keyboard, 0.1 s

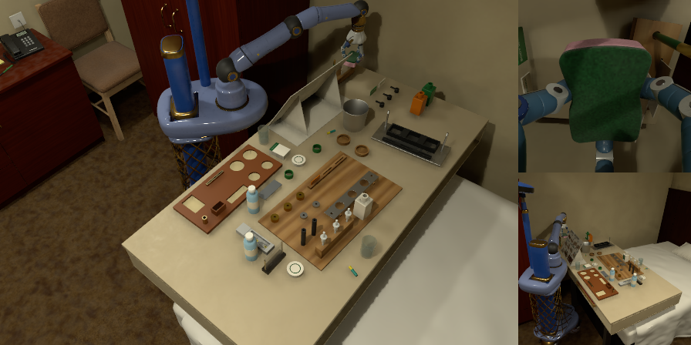R 400 1304 1920, -1 100 1, -41 -1 91, 56, tips 0 -35 147, 32 19 148, -31 18 147. Base. Camera 2332, -4 74 67, 100 5 0

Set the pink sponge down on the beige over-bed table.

> d4 f14 s3 q4 x16
